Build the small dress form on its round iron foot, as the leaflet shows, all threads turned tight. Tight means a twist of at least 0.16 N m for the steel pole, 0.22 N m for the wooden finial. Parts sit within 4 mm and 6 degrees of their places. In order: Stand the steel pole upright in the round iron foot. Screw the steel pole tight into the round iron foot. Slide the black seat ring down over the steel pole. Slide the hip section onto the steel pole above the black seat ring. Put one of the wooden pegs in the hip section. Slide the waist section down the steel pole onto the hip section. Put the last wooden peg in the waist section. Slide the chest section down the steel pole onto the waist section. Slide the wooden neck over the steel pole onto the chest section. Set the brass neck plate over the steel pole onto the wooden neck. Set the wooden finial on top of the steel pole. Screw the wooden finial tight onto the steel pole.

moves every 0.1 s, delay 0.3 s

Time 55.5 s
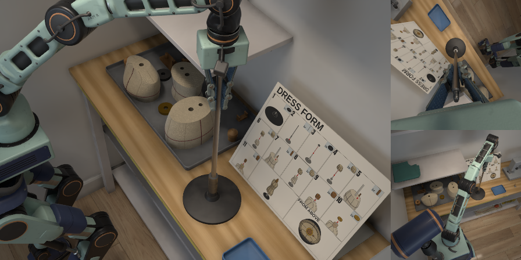C549 R514692434501600500402501481013e435654456

R500500500500551500500
R500500500499553500500
R500500500499553500500e502501508
R500500500500551500500
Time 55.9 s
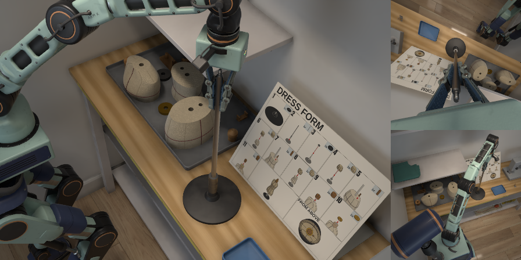C549 R514692434501600500409501540013e435655457

R500500500500552500500
R500500500500552500500
R500500500500552500500
R500500500500552500500
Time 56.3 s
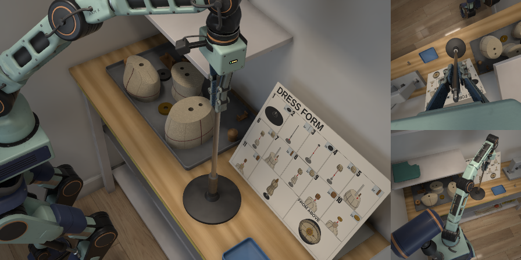C549 R514692434501600500464500593013e436655459

R500500500500552500500
R500500500500553500500
R500500500500552500500
R500500500500552500500
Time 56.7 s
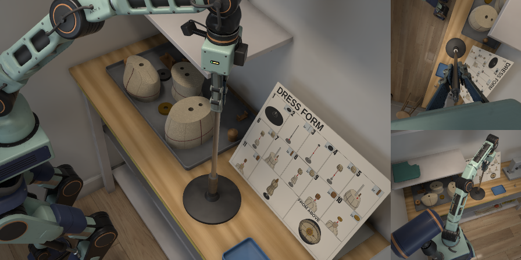C549 R514692434501600500541499591013e436655460

R500500500500553500500
R500500500500553500500
R500500500499552500500
R500500500499551500500e505504506
